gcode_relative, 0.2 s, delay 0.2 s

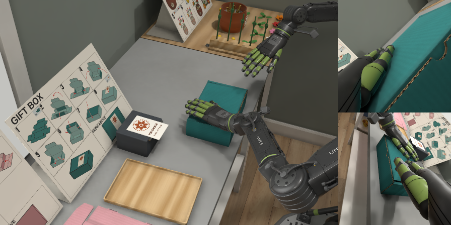R 427 -190 116, 5 11 -99, 43 90 12, 30, tips 56 104 74, 27 143 97, 4 153 102, -18 145 97, -40 123 85. L 544 72 19, 38 -16 -91, -84 36 -41, 30, tips 54 -104 74, 26 -145 96, 4 -153 102, -18 -145 97, -40 -123 85. Base. Camera 265 1055 948, 30 -70 -65, -91 -41 1

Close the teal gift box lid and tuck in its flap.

T1 G91 G1 X-0.4 Y-0.1 Z0.3 A0.0 B0.1 C0.3 S30.3
T2 G91 G1 X0.5 Y0.3 Z-0.6 A0.2 B-0.5 C0.0 S29.4
